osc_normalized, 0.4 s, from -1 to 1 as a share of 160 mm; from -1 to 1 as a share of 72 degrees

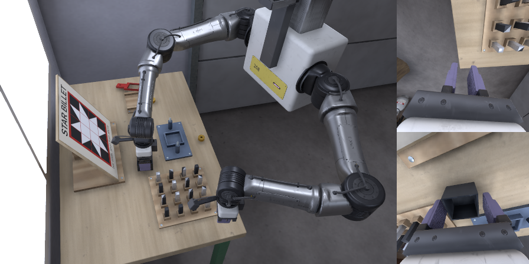R 602 -23 40, 0 0 -100, -39 -92 0, 76. L 506 352 138, 0 0 -100, -49 -87 0, 24. Camera 862 683 1034, -38 -55 -75, -86 51 7

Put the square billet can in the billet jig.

[-0.001, 0.005, -0.010, 0.000, 0.000, 0.000, 0.23, 0.000, 0.000, 0.000, 0.000, 0.000, 0.000, 0.49]
